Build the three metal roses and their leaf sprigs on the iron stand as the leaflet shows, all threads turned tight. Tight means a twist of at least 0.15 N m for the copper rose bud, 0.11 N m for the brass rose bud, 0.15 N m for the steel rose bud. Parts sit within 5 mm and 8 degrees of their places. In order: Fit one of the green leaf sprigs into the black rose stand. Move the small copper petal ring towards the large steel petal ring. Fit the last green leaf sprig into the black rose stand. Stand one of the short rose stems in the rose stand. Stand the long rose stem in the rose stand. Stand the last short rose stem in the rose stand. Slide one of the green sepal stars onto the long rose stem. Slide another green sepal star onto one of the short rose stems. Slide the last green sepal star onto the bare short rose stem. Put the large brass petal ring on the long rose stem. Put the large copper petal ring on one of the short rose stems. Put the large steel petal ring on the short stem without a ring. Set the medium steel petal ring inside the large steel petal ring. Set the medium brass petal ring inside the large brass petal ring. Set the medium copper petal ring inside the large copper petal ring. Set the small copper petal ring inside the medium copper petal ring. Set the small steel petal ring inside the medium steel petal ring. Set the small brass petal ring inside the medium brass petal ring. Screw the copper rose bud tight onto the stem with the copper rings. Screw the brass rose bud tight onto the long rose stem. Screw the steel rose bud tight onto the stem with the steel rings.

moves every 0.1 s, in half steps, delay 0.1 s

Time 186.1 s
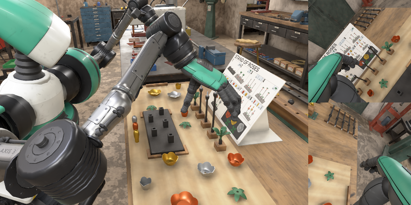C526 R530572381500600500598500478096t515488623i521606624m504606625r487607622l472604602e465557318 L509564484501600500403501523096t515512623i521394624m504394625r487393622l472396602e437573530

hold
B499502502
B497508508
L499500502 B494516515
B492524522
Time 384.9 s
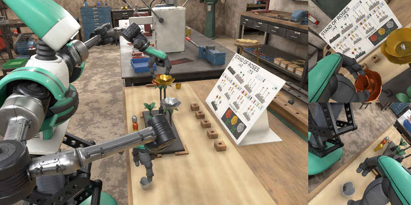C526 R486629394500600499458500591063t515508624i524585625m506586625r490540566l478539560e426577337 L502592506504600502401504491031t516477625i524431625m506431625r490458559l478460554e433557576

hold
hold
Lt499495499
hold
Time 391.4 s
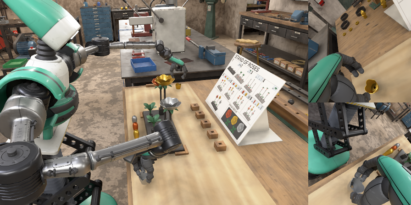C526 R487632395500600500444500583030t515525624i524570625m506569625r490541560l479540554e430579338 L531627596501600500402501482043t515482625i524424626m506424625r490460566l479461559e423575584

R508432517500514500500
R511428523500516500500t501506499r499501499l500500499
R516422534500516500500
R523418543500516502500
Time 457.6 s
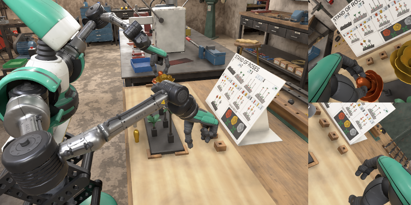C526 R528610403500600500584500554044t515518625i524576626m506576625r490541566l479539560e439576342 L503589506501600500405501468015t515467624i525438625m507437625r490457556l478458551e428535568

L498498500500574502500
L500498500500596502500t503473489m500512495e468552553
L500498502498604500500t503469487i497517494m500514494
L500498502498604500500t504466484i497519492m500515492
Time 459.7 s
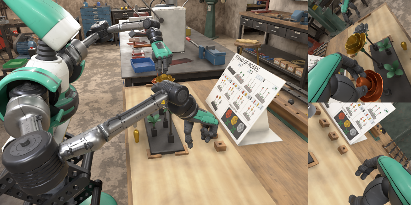C526 R528610403500600500584500554044t515518625i524576626m506576625r490541566l479539560e439576342 L503589506501600499471501596014t515467624i525438625m506438624r490457556l478458551e431555576

L498498498500526500500
hold
hold
L498498500500504500500
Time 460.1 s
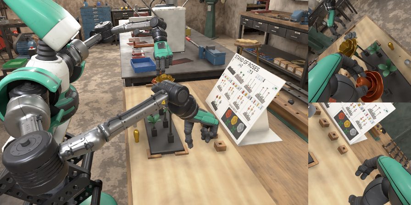C526 R528610403500600500584500554044t515518625i524576626m506576625r490541566l479539560e439576342 L503589506501600499487501599014t516467624i525438625m506438624r490457556l478458551e433555575

L498498500500510500500
L498498500500518500500
L498498498500528500500
L498498498500542500500
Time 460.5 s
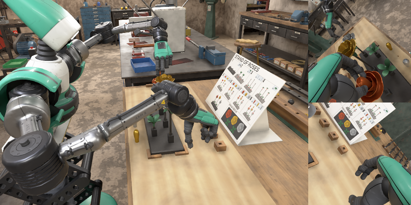C526 R528610403500600500584500554044t515518625i524576626m506576625r490541566l479539560e439576342 L503589506501600499495501600014t516467624i525438625m506438624r490457556l478458551e436555574

L498498498502554500500
L498498498502560500500e542500462
L498498500500558500500
L496498500500538502500t497465483i495521491m499514493
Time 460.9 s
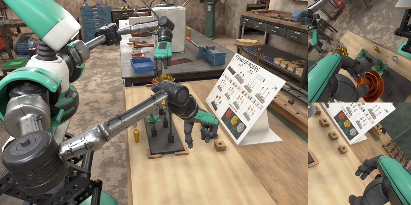C526 R529610403500600500584500554044t515518625i524576626m506576625r490541566l479539560e439576342 L503589506501600499532500595014t520467624i525438626m506439624r490457556l478458551e444556567

hold
L496496500502504500500
Lt495465483
Lt496473489i498517494m501510495
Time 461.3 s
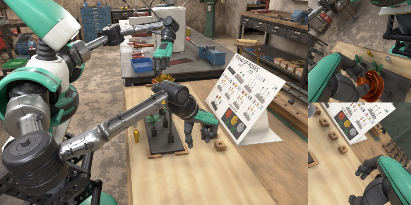C526 R528610403500600500584500554044t515518625i524576626m506576625r490541566l479539560e439576342 L502589506501600500543500590013t520467624i523437626m504440624r490457556l478458551e445556565

L498498500500498500500t498491497i500506498m501503498
L498498500500496500500t500501500i500499500m500499500
L498498500500490500500t500501500i500499500m500499500
L498498500500480500500t500501500i499498500m500498500
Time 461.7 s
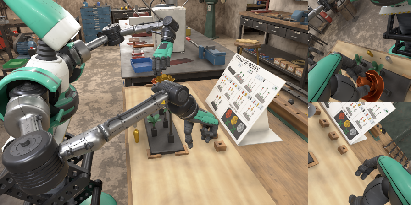C526 R528610403500600500584500554044t515518625i524576626m506576625r490541566l479539560e439576342 L502589506501600500541500591017t521470625i523436626m504439624r490457556l478458551e445556566

Re500502500 L500498502500450500500t500501500i500498500m500498500e464492534
L500498502500428500500t499505499i500495499m500494500r500501501l500501501
L498498502498444500500t497506500i501496500m501493501r500501502
L498500500498476500500t496504500i501498500r500502506l501502505
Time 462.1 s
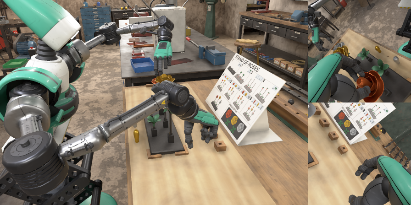C526 R528610403500600500584500554044t515518625i524576626m506576625r490541566l479539560e439576342 L502589506500600500506500600025t520473624i523432625m504434624r490458556l478459551e437555573

Lt496501500m501499501r500501504l501501503
Lm501500500l501501505
Lr500502503l500501504
Lr500502503l500501504
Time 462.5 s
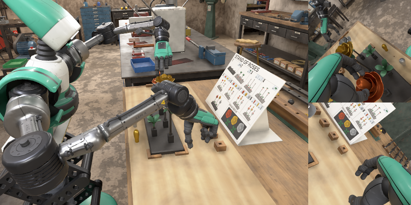C526 R529610403500600500584500554044t515518625i524576626m506576625r490541566l479539560e439576342 L503589506500600499501501600029t516475624i524431626m506431625r490459561l479461556e437555573

Lt499496500i500505500m500504500r500500504
hold
Lt500496500i500506500m500504500
Lt500496500i500506500m500504500
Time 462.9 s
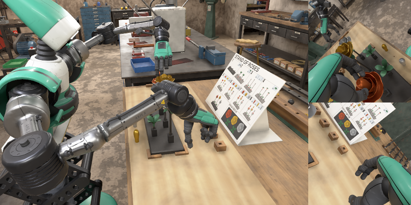C526 R528610403500600500584500554044t515518625i524576626m506576625r490541566l479539560e439576342 L502589506500600499501501600022t515472624i524436626m506435625r490460566l478461559e437555573

L500498500500502498500t500496500i500506500m500504500
Lt500501500i500501499m500502500
Lt501487496i499507497m500505497r500500499l500499499
Lt503472490i497513495m500511495r500500497l501500497
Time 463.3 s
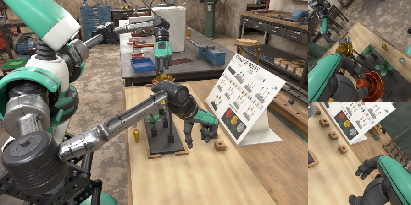C526 R528610403500600500584500554044t515518625i524576626m506576625r490541566l479539560e439576342 L502589506501600499502501600019t515472625i524439625m506437625r490460566l478461559e437556573

L500500500500502500500t504463483i497518493m499516492l501499497
L500498500r500500497
L500498500500508500500i496518493m499517492r500500497l501500498
L498498500500514500500m500518492l500500498
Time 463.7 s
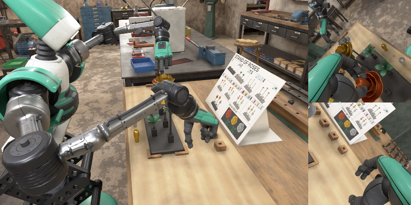C526 R528610403500600500584500554044t515518625i524576626m506576625r490541566l479539560e439576342 L503589506501600499503501600013t515467624i525441625m505438625r490460562l479460556e437556573

L498498500500526500500r500500497l500500498
L498498500500540500500e527500473
L500498500502552500500t504467484i497519492m501518491r500499497l500499498
L500498500502556500500
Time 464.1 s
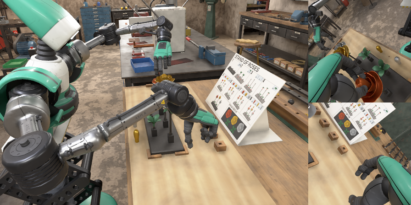C526 R528610403500600500584500554044t515518625i524576626m506576625r490541566l479539560e439576342 L502589506501600499525501597013t517467624i523440625m504439625r490460559l479460554e442556568

L500498498500556500500e539500458
L498498498500554500500t498466484m502515493r499499499l500499498
L498498500502540500500
L498498500502520500500t494466484m501513493r500499499
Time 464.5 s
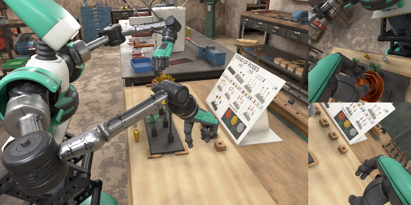C526 R528609403500600500584500554044t515518625i524576626m506576625r490541566l479539560e439576342 L502589506501600499560500580012t522468624i522440625m505440625r490458557l478459551e449557561

hold
L498498500500502500500t491466484r500499499
L500498500
hold
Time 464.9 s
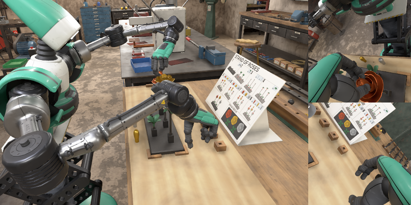C526 R528610403500600500584500554044t515518625i524576626m506576625r490541566l479539560e439576342 L502589506501600499563500577012t522467624i521440625m505440624r490457556l478458551e449557560

Lt490467484
hold
R498496500500498500500t500504500i500496500m500497500 Lt496475490i499515495m500511495
R488480503500488500500t500505499i500497499m500498499 Lt496491497i500505498m500504498
R475464507500476500500t500512498i499493499m500494499r500500498l500500498 Lt500501500i500499500m500499500
R460464514498468500500t500501500i500499500m500499500r500499500l500499500 Lt500501500
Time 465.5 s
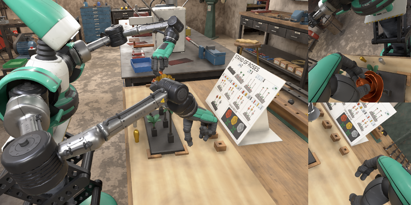C526 R526606403500600500579500561034t515524624i523572625m506572625r490541565l479539559e439575342 L502589506501600499563500577015t523469624i522438626m504439625r490457556l478458551e450557560

R447474520500464500500r500500501l500500501 L498496500t499501500i499498500m500498500
R439486527500464500500r500500501 L498482500t499501500i499498500m500498500
R436494531500464500500 L500464500t498505500i500495500m500494500r500501501l500501501
R438500535500462502500 L500452500500492500500t495507500i501494500m501493500r500503503e496476496
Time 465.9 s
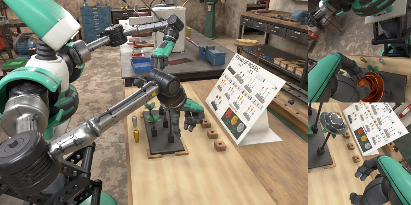C526 R514602408501600499561500579036t515522624i524572626m506572625r490540566l478539560e435575340 L502585506501600499563500577021t522471624i521435626m504436625r490458556l478459551e450555560

R441504538500462502500 L500452504500482500500t495505500i502496499m502495500r500502506l500501504e488474503
R443508540500462500500 L500458514500470500500t496502500
R443512544500462502500 L502470522500464500500t497500500i501499500r500500503l501501506
R447510546500462502500 L505480531500462500500r500500502
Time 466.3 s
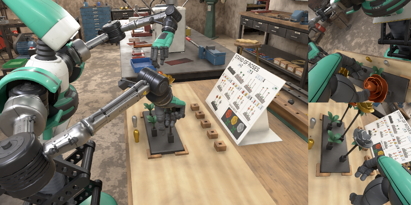C526 R502604416501600499537501593036t515522624i524572626m506572625r490540566l478539560e434575340 L503577508501600499548500588030t516476624i523431625m506431625r490460562l478460556e446552562

R448512549500464502500e513498506 L506492537500464500500r500500502l501501504
R452514549500464500500e517498508 L506500539500464500500r500500502
R454516551500462500500e523502511 L506502539500462500500r500500502
R456518551500462502500 L506506537500462500500r500500502
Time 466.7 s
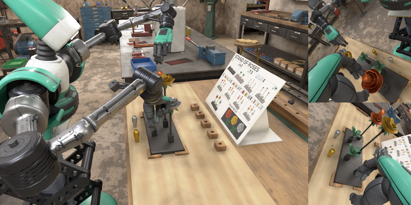C526 R492607426501600499511501599036t515522624i524572626m506572625r490540566l478539560e437575341 L504576516501600499523500597030t515476624i523431625m506431625r490460565l479461560e440552569

R460520554500464502500 L506510537500462500500
R464520556502464500500 L506512537500462500500
R466522557502462500500 L506514537500462498500e462504530
R468524557500462500500 L504514535500464498500
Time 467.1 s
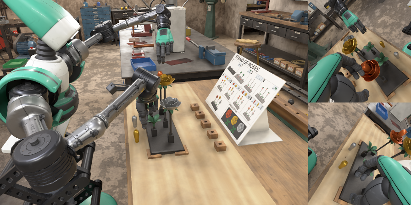C526 R484611438500600499485501599036t515522624i524572626m506572625r490540566l478539560e445577346 L505579523501600500496500600030t515476624i523431625m506431625r490460566l479461560e433554575

R470526557500462500500 L504514535500464500500
R474528557500464500500 L506514535500464500500
R478530558500464500500e551512544 L506514537500462500500
R480534556500464500500 L504516535500462500500
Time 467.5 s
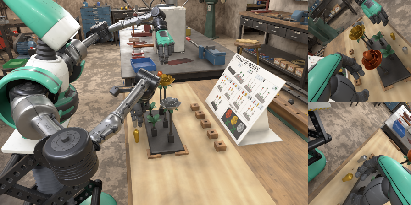C526 R478617449501600499459501591036t515522624i524572626m506572625r490540566l478539560e456581354 L506582531501600500470500595030t515476624i523431625m506431625r490460566l479461560e426556580

R484538551500464500500 L504516535500462500500
R488540537500470500500 L506516535500464498500
R496536522500476500500 L506516535500464498500
R499522510 L504518533500462500500e468508515
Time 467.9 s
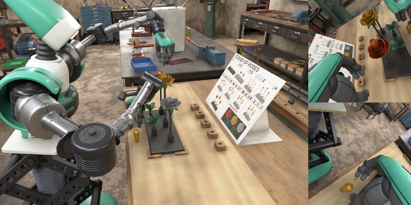C526 R476625457500600499440501580036t515522624i524572626m506572625r490540566l478539560e463585363 L507585538501600500446501584030t515476624i523431625m506431625r490460566l479461560e420558584

L504518533500462500500e468504513
R498500500502500500500 L504516533500464500500
L504516533500464498500
L504518535500462498500
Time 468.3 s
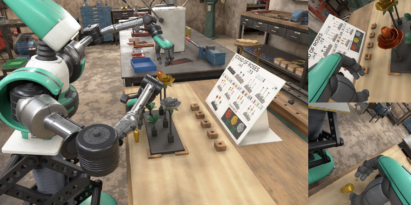C526 R475626458500600500438500579036t515522624i524572626m506572625r490540566l478539560e464586363 L508589545501600500425501567030t515476624i523431625m506431625r490460566l479461560e414560586

L504518535500462500500
L506518533500462500500
L506518533500464500500
L504518533500464500500
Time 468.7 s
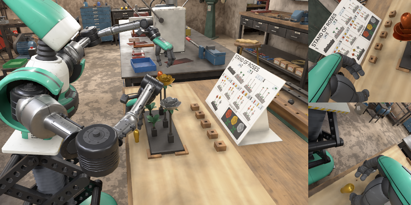C526 R475626458500600500438500579036t515522624i524572626m506572625r490540566l478539560e464586363 L510593552501600499410501544030t515476624i523431625m506431625r490460566l479461560e410562588

L503516530500466500500
L502510518500478500500
hold
hold
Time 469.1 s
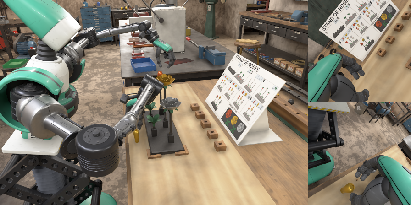C526 R475626458500600500438500579036t515522624i524572626m506572625r490540566l478539560e464586363 L510596556501600499404501529030t515476624i523431625m506431625r490460566l479461560e408563588

hold
R502512500
R502524500
R500532500
R500532500e498504500
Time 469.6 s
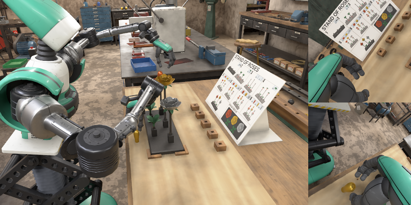C526 R476629458500600500438500579036t515522624i524572626m506572625r490540566l478539560e463587363 L510596556501600499404501529030t515476624i523431625m506431625r490460566l479461560e408563588

R500530500
R500524500
R498522500
R500516500
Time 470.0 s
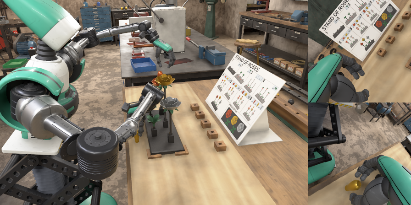C526 R476635458500600500438500579036t515522624i524572626m506572625r490540566l478539560e463588363 L510596556501600499404501529030t515476624i523431625m506431625r490460566l479461560e408563588

hold
R500502500
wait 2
Rt500506500i500494500m500495500
Rt500511500i500489500m500489500
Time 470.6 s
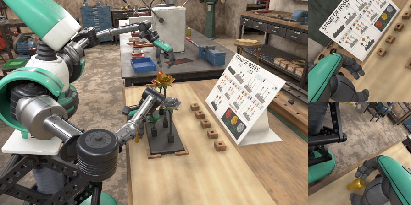C526 R476637458500600500438500579035t515522624i524572626m506572625r490540566l478539560e463589363 L510596556501600499404501529030t515476624i523431625m506431625r490460566l479461560e408563588

Rt500503500i500498500m500499500
Rt500507498i500497499m500498499r500500499l501500498
Rt501510497i499496498m500497498r500500497l501500497
Rt501514496i499492498m500493498
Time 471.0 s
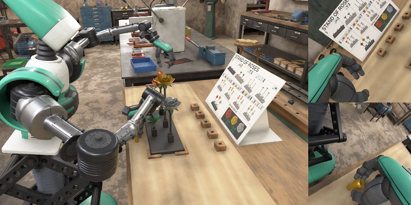C526 R476637458500600500438500579021t515531624i524565625m506566625r490540565l479539559e463589363 L510596556501600499404501529030t515476624i523431625m506431625r490460566l479461560e408563588

Rt501509498r500500497l501500497
Rt500506499i499494499m500497500r500500497
Rm500498500l500500498
Rt501508498r500500497l500500498
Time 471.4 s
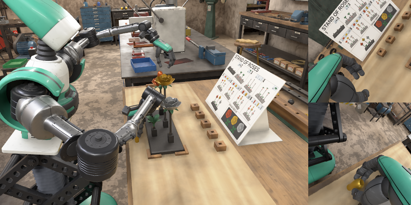C526 R476637458500600500438500579018t515532624i524564625m506564624r490540561l479539555e463589363 L510596556501600499404501529030t515476624i523431625m506431625r490460566l479461560e408563588

R500498500t501509498m500497499l500500498
R500494500
R500488500i499494499r500501498l500501498
R500486500
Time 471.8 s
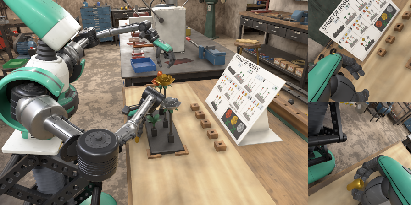C526 R476636458500600500438500579017t515532624i524565626m506564625r490540559l479539553e463589363 L510596556501600499404501529030t515476624i523431625m506431625r490460566l479461560e408563588

R498488500
R498488500i499494498r500501498l500501499
R500484500t501510497i499493498m500496499
R500480500t501511497r500501499l500501499
